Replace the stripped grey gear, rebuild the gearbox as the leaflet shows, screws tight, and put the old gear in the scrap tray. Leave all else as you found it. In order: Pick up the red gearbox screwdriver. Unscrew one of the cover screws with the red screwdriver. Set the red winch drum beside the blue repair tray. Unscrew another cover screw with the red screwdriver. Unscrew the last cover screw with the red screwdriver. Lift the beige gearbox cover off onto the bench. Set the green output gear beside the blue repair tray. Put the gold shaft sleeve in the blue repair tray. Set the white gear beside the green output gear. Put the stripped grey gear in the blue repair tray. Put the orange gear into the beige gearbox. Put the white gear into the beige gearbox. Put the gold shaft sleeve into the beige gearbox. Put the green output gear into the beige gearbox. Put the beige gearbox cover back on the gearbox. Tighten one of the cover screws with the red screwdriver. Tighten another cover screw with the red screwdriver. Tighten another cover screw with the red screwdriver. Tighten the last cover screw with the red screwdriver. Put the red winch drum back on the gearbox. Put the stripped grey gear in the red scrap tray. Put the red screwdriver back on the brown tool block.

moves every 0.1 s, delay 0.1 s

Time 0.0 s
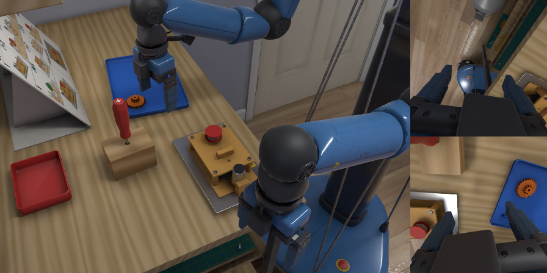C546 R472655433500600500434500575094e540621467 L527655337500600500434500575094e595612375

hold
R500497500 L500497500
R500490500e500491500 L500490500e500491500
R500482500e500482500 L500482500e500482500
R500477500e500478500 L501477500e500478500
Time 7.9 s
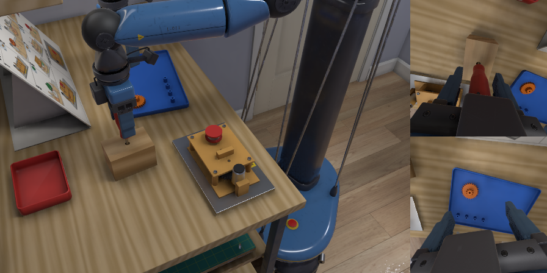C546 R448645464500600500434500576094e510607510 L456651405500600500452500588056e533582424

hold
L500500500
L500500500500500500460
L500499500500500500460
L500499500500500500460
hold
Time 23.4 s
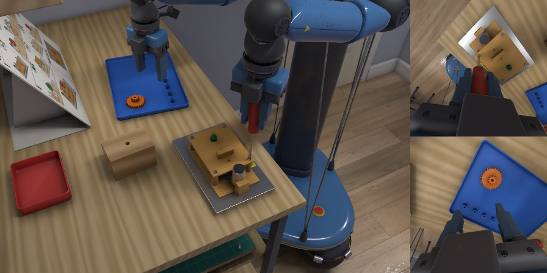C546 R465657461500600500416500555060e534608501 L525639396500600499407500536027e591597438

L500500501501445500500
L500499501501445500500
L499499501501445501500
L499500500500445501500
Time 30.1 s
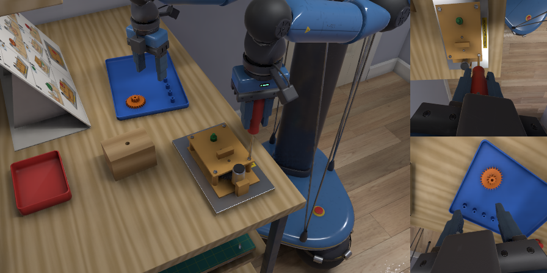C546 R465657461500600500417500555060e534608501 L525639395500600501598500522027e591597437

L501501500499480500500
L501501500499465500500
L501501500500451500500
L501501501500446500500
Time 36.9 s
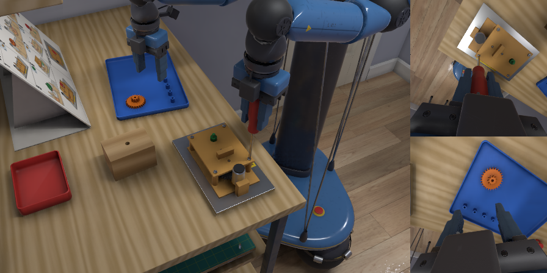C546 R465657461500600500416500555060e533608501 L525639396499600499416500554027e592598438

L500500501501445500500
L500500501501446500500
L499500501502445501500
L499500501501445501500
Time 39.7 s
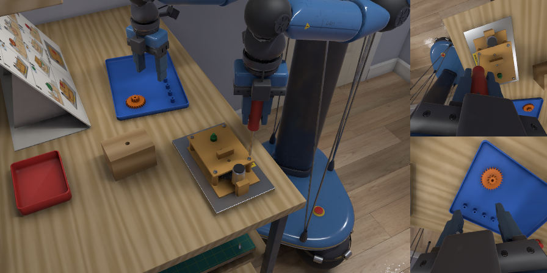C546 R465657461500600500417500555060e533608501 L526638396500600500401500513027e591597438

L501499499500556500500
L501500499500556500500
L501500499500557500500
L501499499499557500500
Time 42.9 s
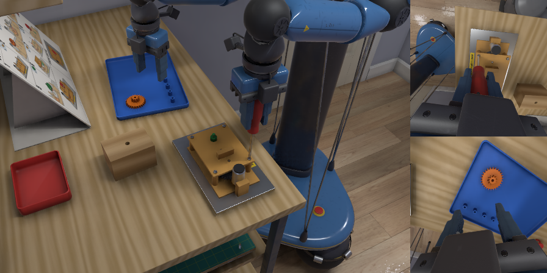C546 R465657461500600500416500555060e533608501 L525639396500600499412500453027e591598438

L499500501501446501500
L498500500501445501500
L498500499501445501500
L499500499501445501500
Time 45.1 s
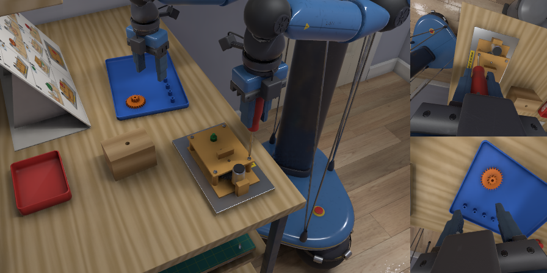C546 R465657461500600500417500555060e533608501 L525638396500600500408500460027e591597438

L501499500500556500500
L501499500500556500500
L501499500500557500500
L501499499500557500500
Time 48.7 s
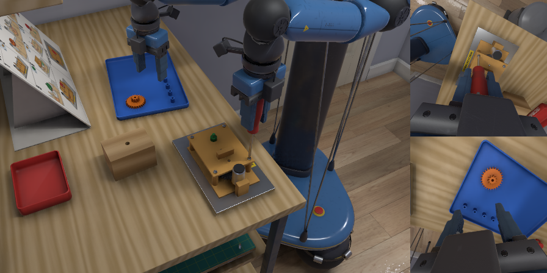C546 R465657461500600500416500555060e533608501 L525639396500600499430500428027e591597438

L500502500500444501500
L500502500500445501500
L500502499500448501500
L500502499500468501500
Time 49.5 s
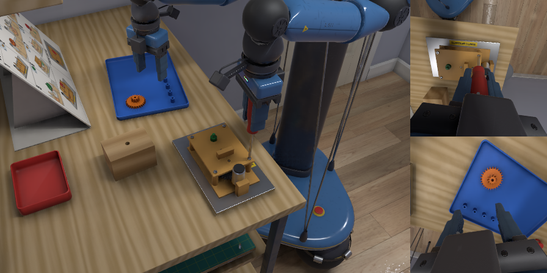C546 R465657461500600500417500555060e533608501 L525639396501600500535499406027e591597437

L501495500500509501500
L501495500500528500500
L501498500500547500500
L500499500500555500500
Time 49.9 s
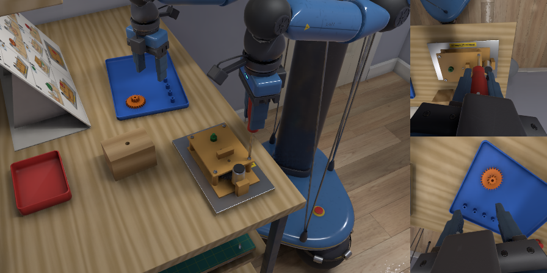C546 R465657461500600500417500555060e533608501 L525638396500600500514500401027e591597438

L500499501500556500500
L500499501500557500500
L500499500500557500500
L500500500500556500500
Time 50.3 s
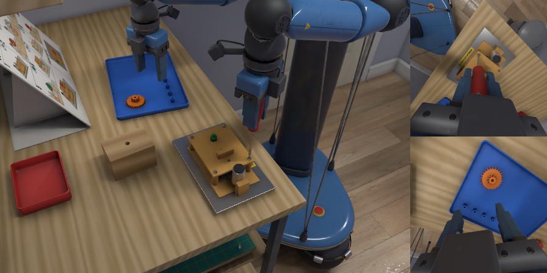C546 R465657461500600500417500555060e533608501 L525638396500600500434499425027e591597438

L500500500500556499500
L501500500500557499500
L500499500500557500500
L501499500500556500500
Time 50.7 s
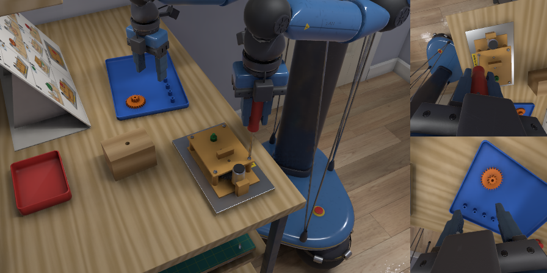C546 R465657461500600500417500555060e533608501 L525638396500600500400500502027e591597437

L501499500500556500500
L500500500500557500500
L500500500500557500500
L500499500500557500500
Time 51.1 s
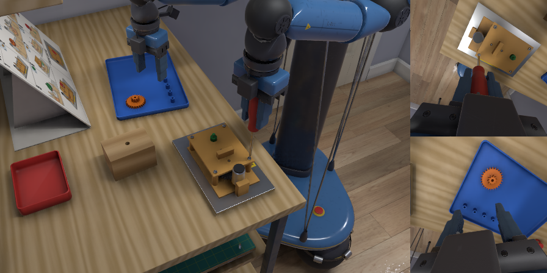C546 R465657461500600500417500555060e533608501 L525638396500600500437500578027e591597437

L500499500500556500500
L500500500499556500500
L500500500499556500500
L500500500500556500500
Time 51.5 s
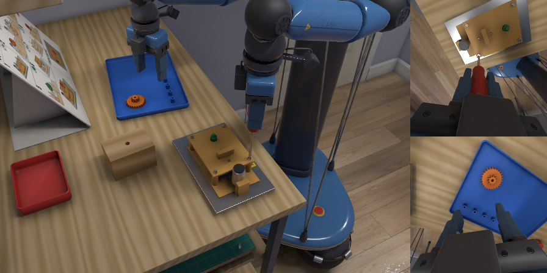C546 R465657461500600500417500555060e533608501 L525638395500600500520500598027e591597437

L500500500500557500500
L500502500500557500500
L500504500500552500500
L500504500500529500500
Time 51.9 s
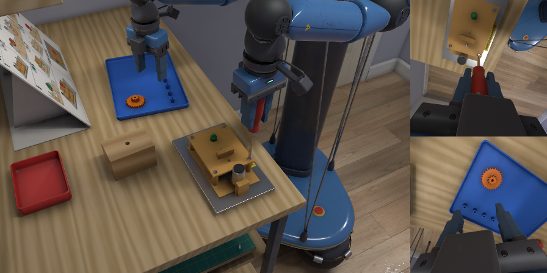C546 R465657461500600500417500555060e533608501 L525638395500600500588500548027e591597437

L501503500500503500500
L501502500499489500500
L501502500499480500500
L500502500500465500500
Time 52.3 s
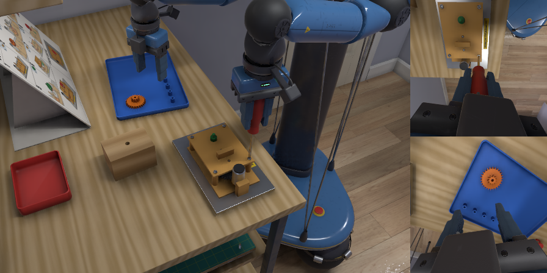C546 R465657461500600500417500555060e533608501 L525639395500600500595500531027e591597437

L500502500500452500500
L501502500500446500500
L501502500500444500500
L501502500500444500500
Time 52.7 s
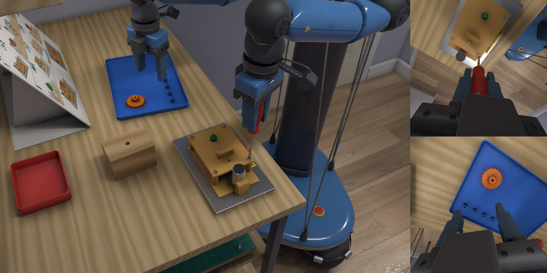C546 R465657461500600500417500555060e533608501 L525639396499600500557501582027e591597438

L500502500500444500500
L500502500500444500500
L500502500501444500500
L500502500501444500500
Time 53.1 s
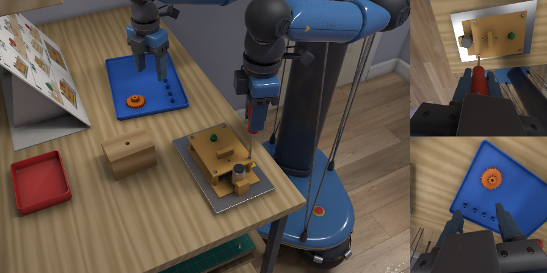C546 R465657461500600500417500555060e533608501 L525639396500600499475501597027e591597438

L500502500500444500500
L500502501500444500500
L500502500500444500500
L500502500500444500500
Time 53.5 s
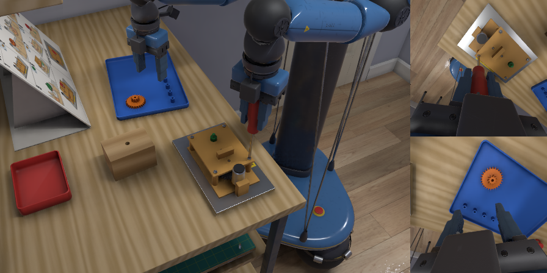C546 R465657461500600500416500555060e533608501 L525639396500600500411500546027e591597438

L500502500500444501500
L500502500500444501500
L500502500500444501500
L500502500500444500500
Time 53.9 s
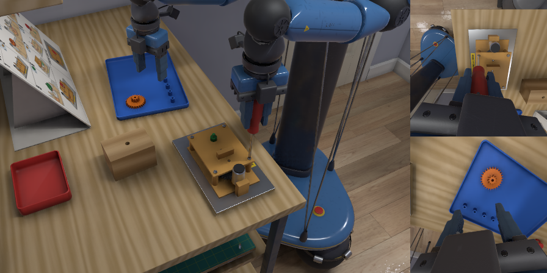C546 R465657461500600500416500555060e533608501 L525639396500600500407500463027e591597438

L500502500500444500500
L500502500500445501500
L500502500500445501500
L500502500500444501500
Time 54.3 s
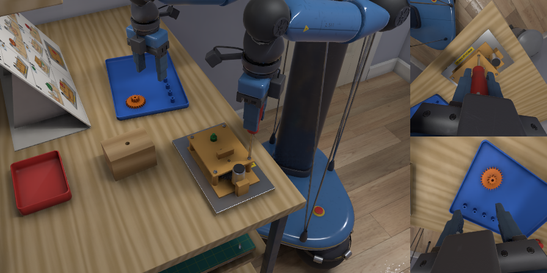C546 R465657461500600500416500555060e533608501 L525639396500600500465500406027e591597438

L500502500500447500500
L500502500500467500500
hold
hold
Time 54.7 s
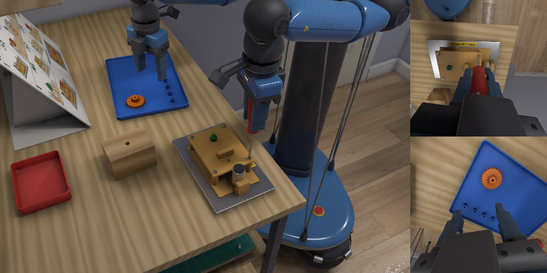C546 R465657461500600500417500555060e533608501 L525639396500600500534500406027e591597438

hold
L500498500500502500500
L500495500500509500500
L500495500501528500500
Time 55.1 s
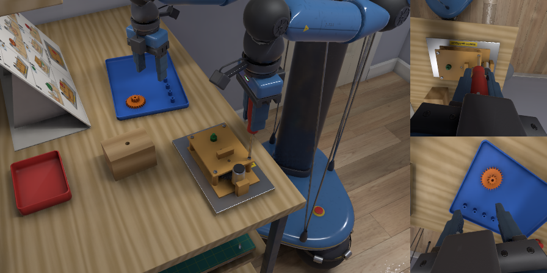C546 R465657461500600500417500555060e533608501 L525639396500600499533499406027e591597438

L500497500500546500500
L501499500500554500500
L501500501500557500500
L500500500500557500500
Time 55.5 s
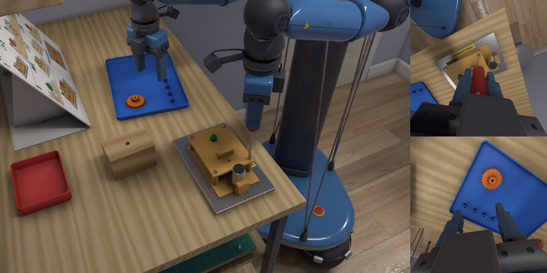C546 R465657461500600500417500555060e533608501 L525638396500600500473500404027e591597437

L500499500500556500500
L500499500500556500500
L500500501500557500500
L501500501500557500500
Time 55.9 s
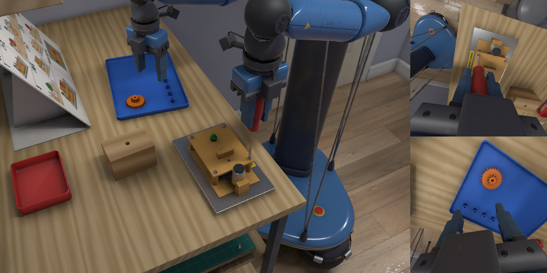C546 R465657461500600500417500555060e533608501 L525638396500600500409500459027e591597438

L501499500500556500500
L500499500500556500500
L500499500500557500500
L500500500500557500500
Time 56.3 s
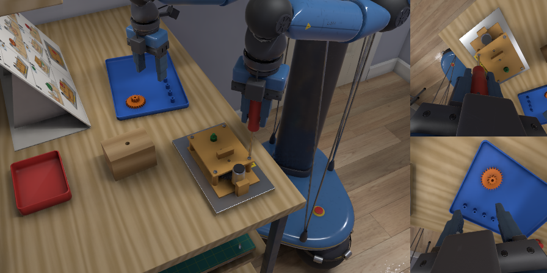C546 R465657461500600500417500555060e533608501 L525638396500600500410500544027e591597438

L500500500499556500500
L500499500499556500500
L501499500500557499500
L501500499500557499500
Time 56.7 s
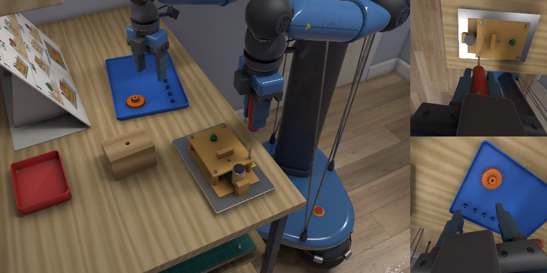C546 R465657461500600500417500555060e533608501 L525638396500600500476500597027e591597438

L500500499500556500500
L500500500500556500500
L500500500500557500500
L500502500500557500500
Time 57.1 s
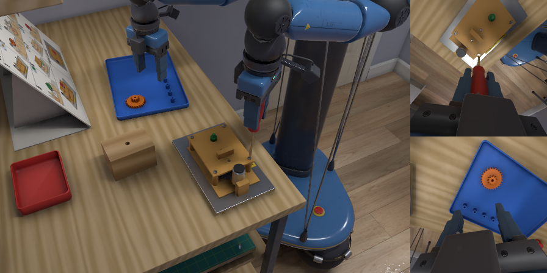C546 R465657461500600500417500555060e533608501 L525638395500600500560500580027e591597437

L500503500500552500500
L500504501500528500500
L500503501500502500500
L501503500500489500500
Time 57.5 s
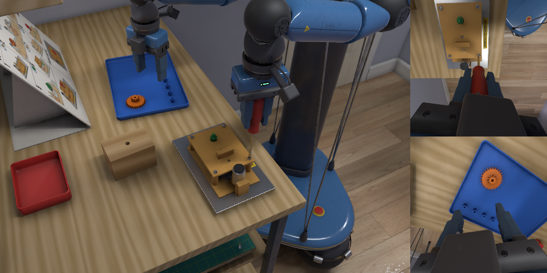C546 R465657461500600500417500555060e533608501 L525639395500600500597500524027e591597437

L501503500500481500500
L501502500500466500500
L501502500500452500500
L500502500500446500500
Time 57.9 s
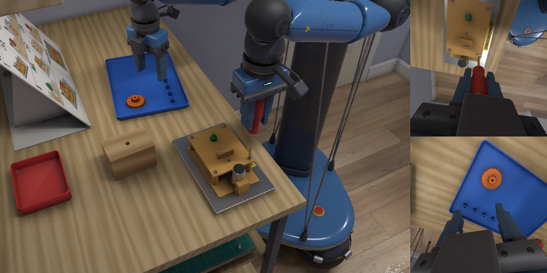C546 R465657461500600500417500555060e533608501 L525639396500600500585500553027e591597438

L500502500500444500500
L500502500500444500500
L501502500500444500500
L501502500500444500500
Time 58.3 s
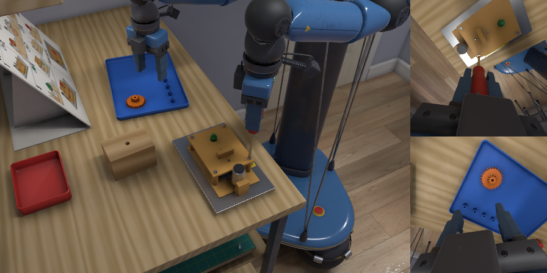C546 R465657461500600500417500555060e533608501 L525639396500600500517500598027e591597438

L500502500500445500500
L500502500500445500500
L500502500500444500500
L500502500501444500500
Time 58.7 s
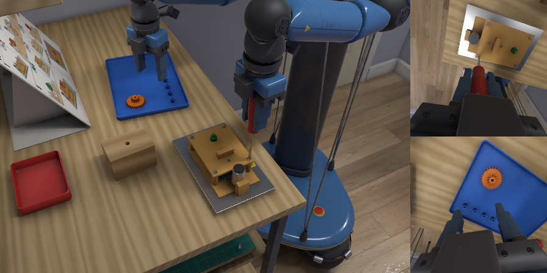C546 R465657461500600500417500555060e533608501 L525639396500600499438500578027e591597438

L500502500501444500500
L500502500500444500500
L500502501500444500500
L500502500500444500500
